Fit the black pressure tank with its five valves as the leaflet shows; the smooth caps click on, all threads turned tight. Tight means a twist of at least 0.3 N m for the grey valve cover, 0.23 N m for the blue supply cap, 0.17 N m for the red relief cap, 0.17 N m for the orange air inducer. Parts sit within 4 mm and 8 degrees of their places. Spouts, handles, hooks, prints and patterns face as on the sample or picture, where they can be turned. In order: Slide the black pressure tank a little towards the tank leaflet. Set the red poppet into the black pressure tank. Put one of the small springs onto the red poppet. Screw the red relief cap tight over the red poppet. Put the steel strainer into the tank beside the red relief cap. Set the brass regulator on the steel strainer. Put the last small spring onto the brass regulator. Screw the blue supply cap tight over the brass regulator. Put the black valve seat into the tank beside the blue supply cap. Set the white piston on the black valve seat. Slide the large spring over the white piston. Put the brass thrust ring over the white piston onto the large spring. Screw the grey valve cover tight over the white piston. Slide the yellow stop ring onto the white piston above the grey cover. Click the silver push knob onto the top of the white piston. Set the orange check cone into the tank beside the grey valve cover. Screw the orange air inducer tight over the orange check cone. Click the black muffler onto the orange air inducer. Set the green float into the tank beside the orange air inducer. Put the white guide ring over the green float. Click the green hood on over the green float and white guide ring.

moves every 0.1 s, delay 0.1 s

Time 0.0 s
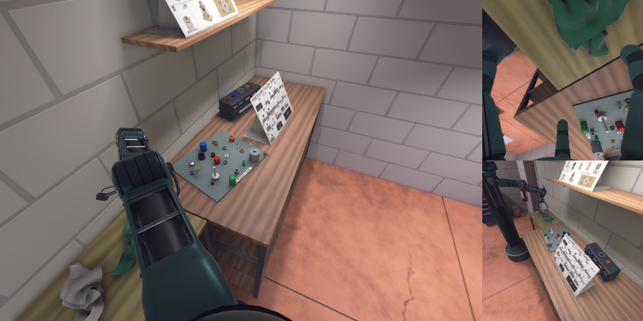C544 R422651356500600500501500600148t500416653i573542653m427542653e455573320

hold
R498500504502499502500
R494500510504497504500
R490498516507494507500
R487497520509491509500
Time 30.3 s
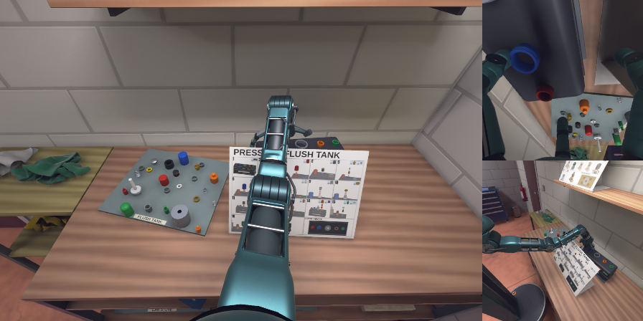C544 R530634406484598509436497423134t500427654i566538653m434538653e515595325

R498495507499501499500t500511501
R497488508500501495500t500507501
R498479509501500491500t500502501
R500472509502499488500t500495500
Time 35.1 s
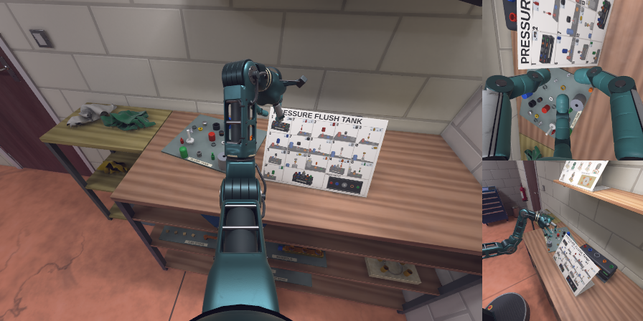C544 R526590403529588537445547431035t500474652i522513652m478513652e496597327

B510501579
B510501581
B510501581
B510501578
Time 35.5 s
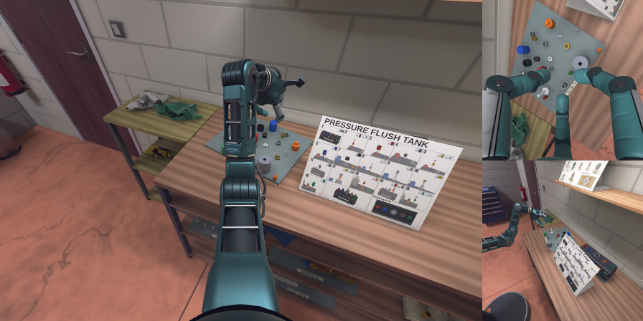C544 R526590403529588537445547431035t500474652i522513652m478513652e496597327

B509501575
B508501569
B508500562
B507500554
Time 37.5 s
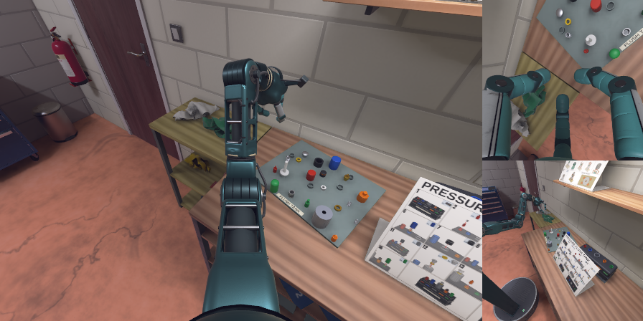C544 R527590403530588536444547431035t500474652i522513652m478513652e500596326

B535499481
B522499487
R498498497 B509500495
hold
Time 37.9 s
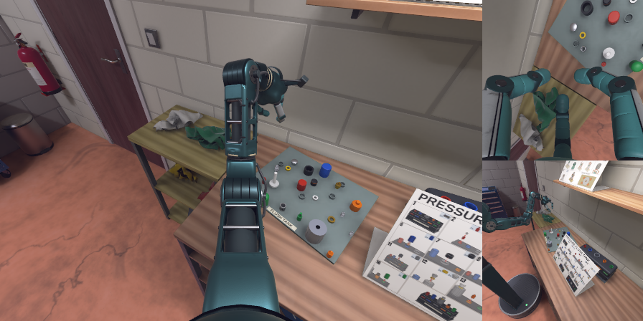C544 R527590403530588536444547431035t500474652i522513652m478513652e499596325

hold
hold
hold
hold
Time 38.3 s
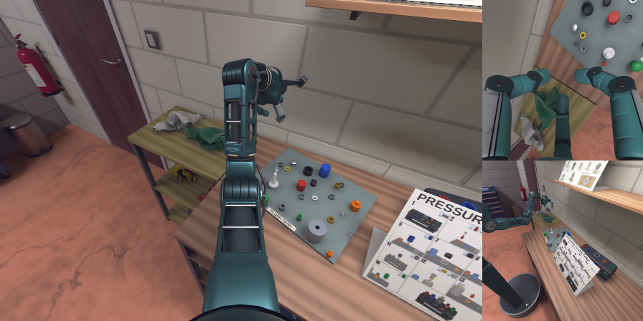C544 R527589404530588536444547431035t500474652i522513652m478513652e499596327

hold
hold
hold
R499503498500502500500
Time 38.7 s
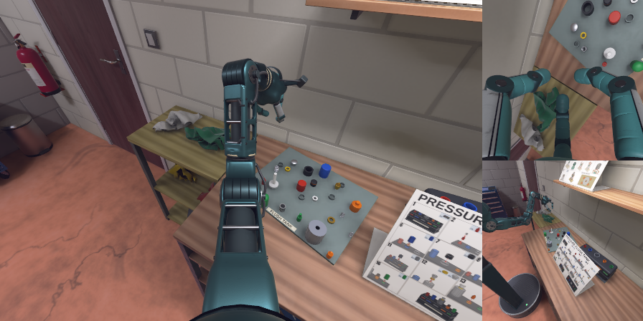C544 R527590403530588536444547431035t500474652i522513652m478513652e499596326

R498510498500505500500
R495525496500509500500
R494540494500511500500
R493549492500513500500
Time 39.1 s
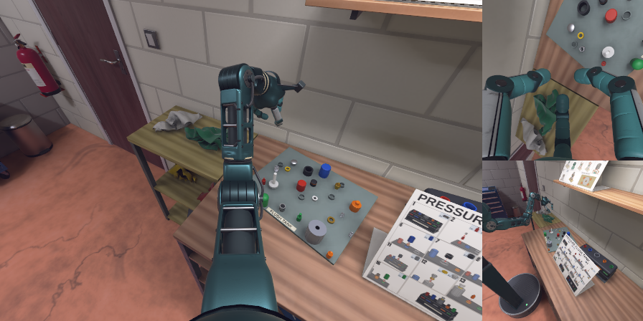C544 R526595402532588534440547435035t500474652i522513652m478513652e497599325

R493551492500514500500
R493553492500514500500
R493553492500514500500
R493553492500514500500
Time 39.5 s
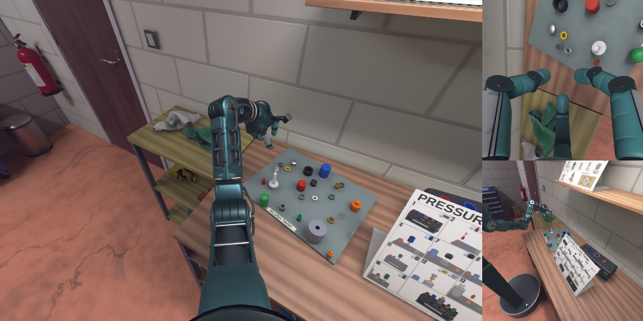C544 R523619398539588526427547450035t500474652i522513652m478513652e492612318

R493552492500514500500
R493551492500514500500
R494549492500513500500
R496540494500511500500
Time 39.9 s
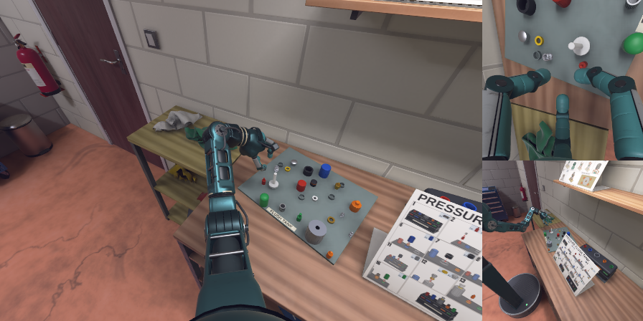C544 R520638395543588519419547464035t500474652i522513652m478513652e490615315

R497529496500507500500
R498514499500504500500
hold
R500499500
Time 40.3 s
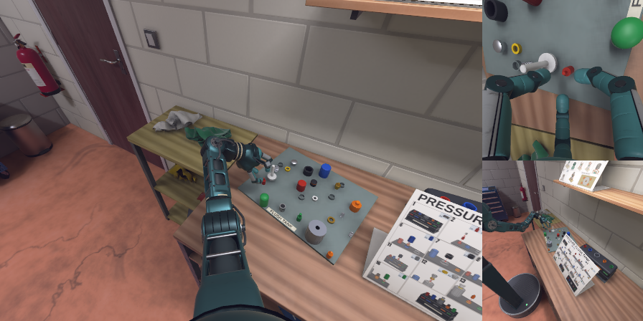C544 R519651393545588514416547474035t500474652i522513652m478513652e488614316

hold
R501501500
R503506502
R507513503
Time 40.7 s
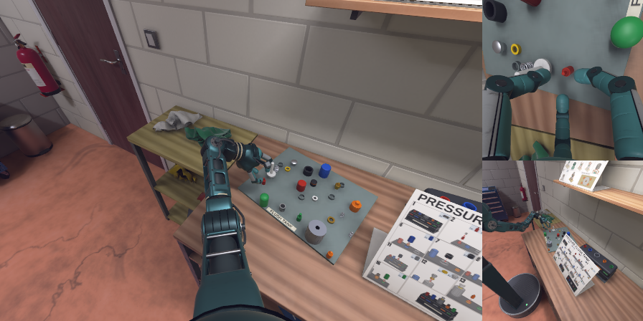C544 R519651393545588514416547474035t500474652i522513652m478513652e488614316

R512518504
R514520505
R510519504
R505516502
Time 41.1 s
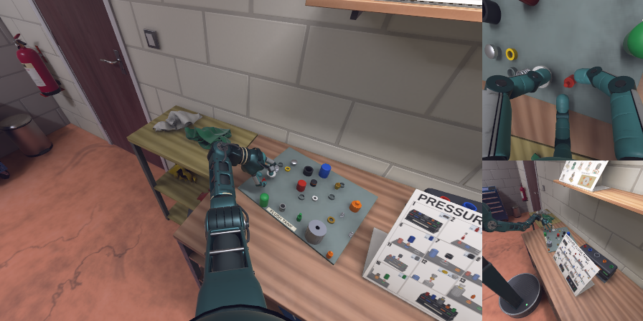C544 R524659395545588513416547474035t500474652i522513652m478513652e490613317

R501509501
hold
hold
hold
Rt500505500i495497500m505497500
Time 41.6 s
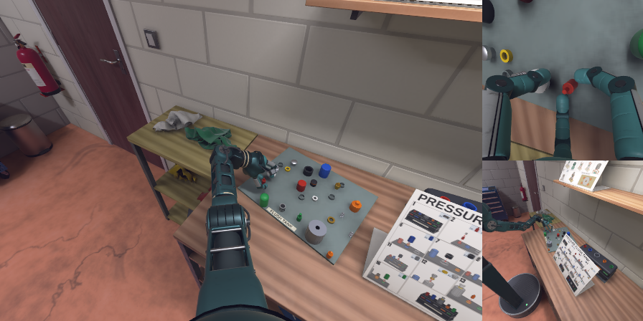C544 R525662395545588514416547474035t500474652i522513652m478513652e491612318

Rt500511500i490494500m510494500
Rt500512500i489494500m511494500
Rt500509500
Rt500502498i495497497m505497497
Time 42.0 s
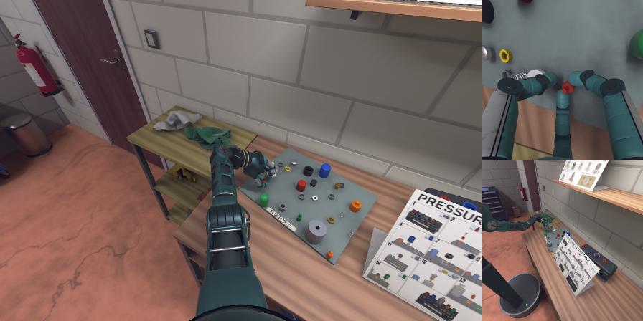C544 R525662395545588514416547474016t500485652i515508653m485509653e491612318

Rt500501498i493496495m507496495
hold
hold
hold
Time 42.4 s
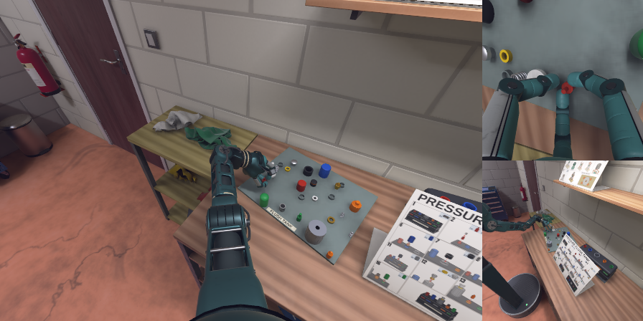C544 R525662395545588514416547474014t500486651i514508652m486508652e491612318

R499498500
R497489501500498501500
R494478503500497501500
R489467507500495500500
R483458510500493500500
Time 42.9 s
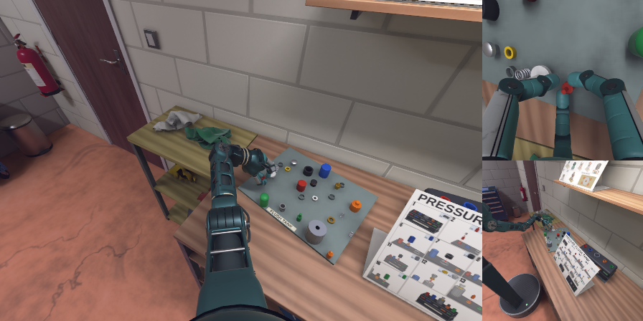C544 R523656396544589515416547472014t500486651i514508652m486508652e490613317

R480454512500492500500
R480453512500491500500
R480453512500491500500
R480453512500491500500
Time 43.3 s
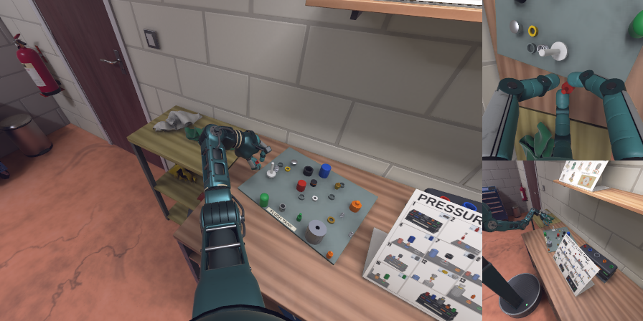C544 R515637401542588520420547461014t500486651i514508652m486508652e486608320

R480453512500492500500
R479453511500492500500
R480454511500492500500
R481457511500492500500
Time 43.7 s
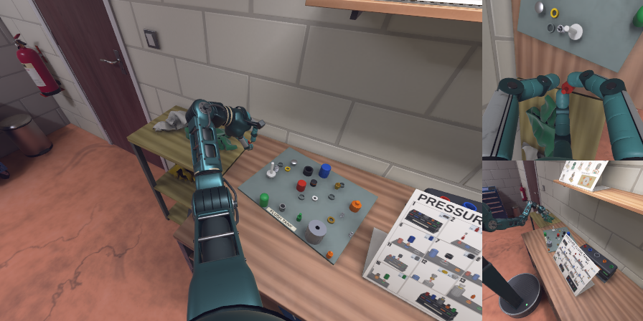C544 R507620406540588525425547453014t500486651i514508652m486508652e483600323

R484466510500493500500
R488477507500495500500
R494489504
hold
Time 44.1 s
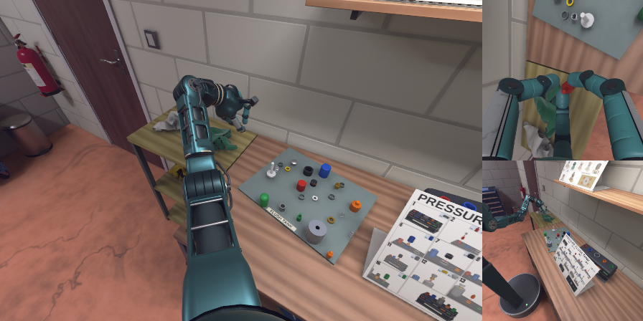C544 R500605410537588528430547446014t500486651i514508652m486508652e480591326

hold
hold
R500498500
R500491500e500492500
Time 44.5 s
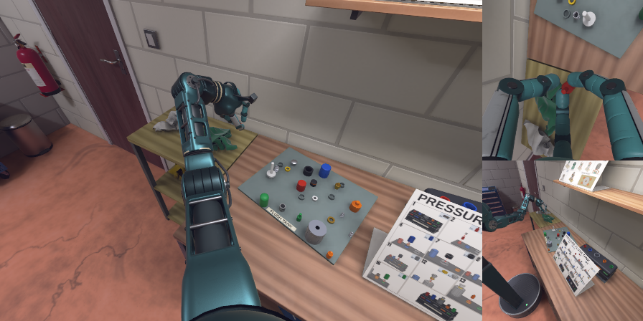C544 R500604410537588528430547446014t500486651i514508652m486508652e480590326

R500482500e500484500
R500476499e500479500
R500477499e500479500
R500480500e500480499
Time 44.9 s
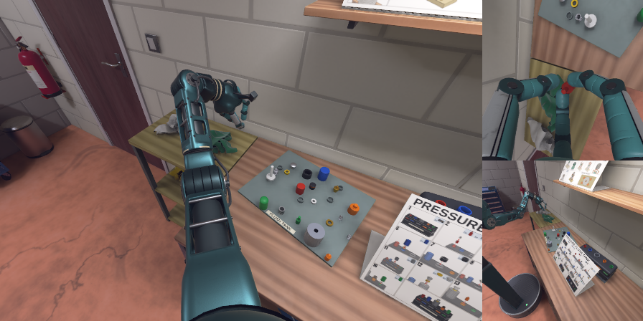C544 R500602410537588529430547446014t500486651i514508652m486508652e480590327

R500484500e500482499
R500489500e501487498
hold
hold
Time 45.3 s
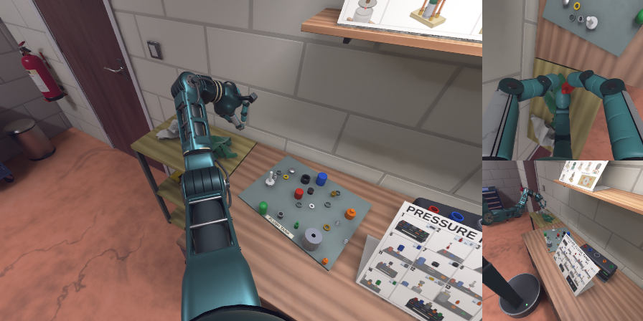C544 R500604410537588528430547446014t500486651i514508652m486508652e480590327

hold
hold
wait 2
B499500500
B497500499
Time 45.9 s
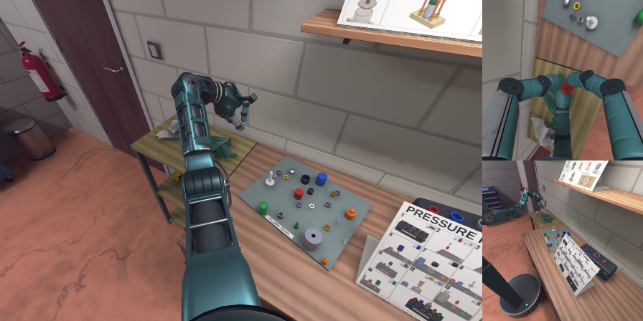C544 R500604410537588529430547446014t500486651i514508652m486508652e480590326

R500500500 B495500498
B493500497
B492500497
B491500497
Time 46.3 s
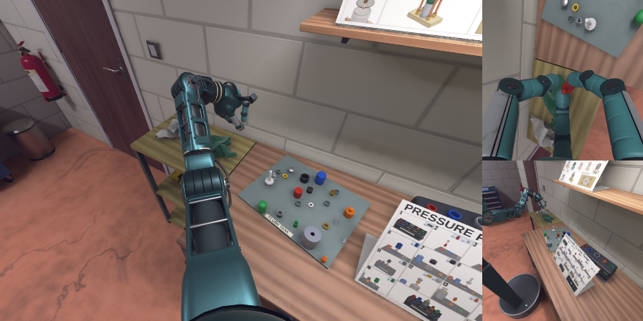C544 R500604410537588528430547446014t500486651i514508652m486508652e480590326

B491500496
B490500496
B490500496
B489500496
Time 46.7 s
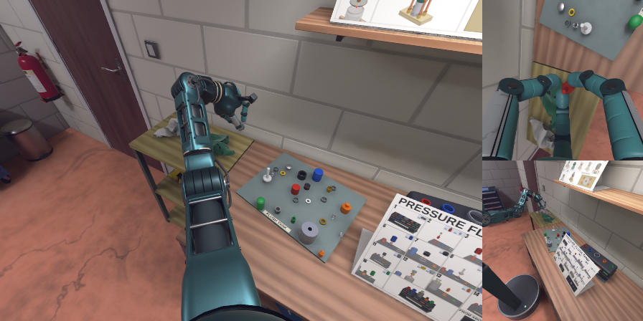C544 R500604410537588528430547446014t500486651i514508652m486508652e480590326

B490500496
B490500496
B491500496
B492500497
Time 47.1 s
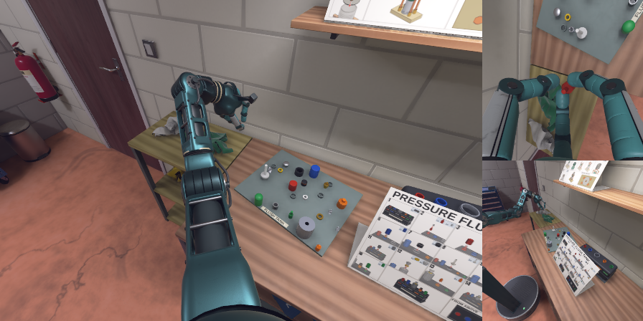C544 R500604410537588529430547446014t500486651i514508652m486508652e480590327

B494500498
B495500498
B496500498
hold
